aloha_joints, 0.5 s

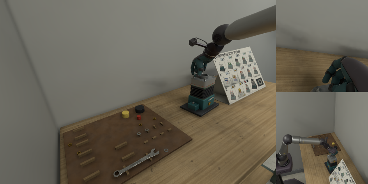R joints 44 29 39 83 -31 37 38, 645 -147 184, 10 16 -98, 87 -50 0, 13, tips 17 27 107, 17 67 107, 6 43 74, -10 40 66, -22 39 59. Torso joints 595. Base. Camera 183 429 417, 82 -42 -40, -48 -87 -9
[0.771, 0.501, 0.688, 1.452, -0.543, 0.653, 0.658, 0.13, 0.017, 0.027, 0.107, 0.017, 0.067, 0.107, 0.006, 0.043, 0.074, -0.010, 0.040, 0.066, -0.022, 0.039, 0.059, 0.595, 0.000, 0.000, 0.000]

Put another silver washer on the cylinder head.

[0.456, 0.402, 0.548, 1.517, -0.745, 0.792, 1.142, 0.13, 0.017, 0.027, 0.107, 0.017, 0.067, 0.108, 0.006, 0.043, 0.074, -0.010, 0.040, 0.066, -0.021, 0.039, 0.059, 0.594, 0.000, 0.000, 0.000]
